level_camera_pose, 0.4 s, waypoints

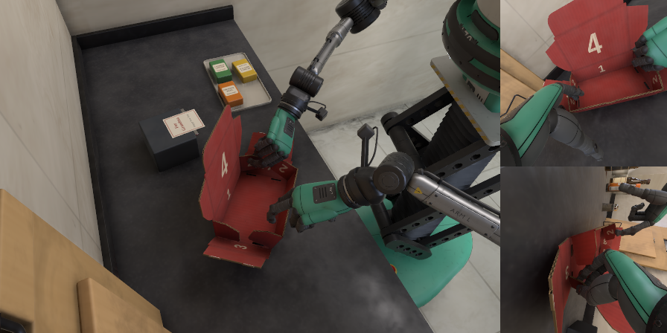R 11 708 568, -75 65 -12, 16 0 -99, 0, tips 14 39 124, 22 52 124, 3 50 125, -10 43 56, -22 42 51. L 103 650 379, -8 99 7, 100 8 0, 96, tips 15 12 123, 24 -107 124, 6 -106 125, -10 -40 66, -22 -39 60. Base. Camera 743, 0 79 61, 100 0 0
R503677392425565488516500401000t500500500i500500500m500500500r500500500l500500500 L526663345492599507600508500096t500500500i500500500m500500500r500500500l500500500 B500500500

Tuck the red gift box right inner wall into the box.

R503677392426566488516500401000t501527487i499488494m501487493l501499501 L526664345492599507600508500096t499500500l499500500 B500501500
